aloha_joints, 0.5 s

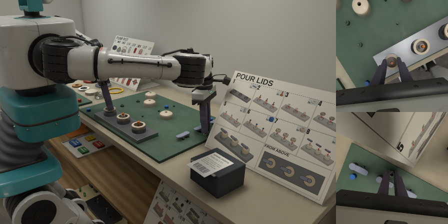R joints 83 39 -94 76 -98 82 -70, 556 -272 38, 3 -8 -100, -94 -33 0, 14. L joints 93 42 -104 130 74 -75 71, 363 121 72, 16 -7 -98, -35 -94 1, 34. Torso joints 313. Base. Camera -210 -927 528, 61 70 -39, 75 -66 -1
[1.627, 0.725, -1.823, 2.272, 1.293, -1.312, 1.234, 0.26, 1.453, 0.672, -1.643, 1.332, -1.710, 1.433, -1.229, 0.11, 0.313, 0.000, 0.000, 0.000]

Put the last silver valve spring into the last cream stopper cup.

[1.664, 0.886, -1.805, 2.321, 1.391, -1.349, 1.098, 0.26, 1.517, 0.716, -1.624, 1.560, -1.693, 1.518, -1.168, 0.08, 0.313, 0.000, 0.000, 0.000]
